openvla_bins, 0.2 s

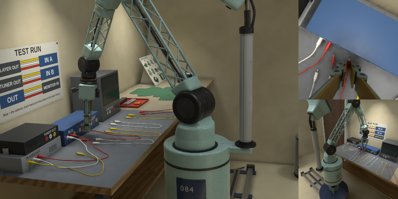R -330 148 1986, -6 97 23, 0 -23 97, 10. Base. Camera 1434, -5 -97 -23

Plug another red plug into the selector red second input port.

135 117 132 128 151 133 0 128 128 128
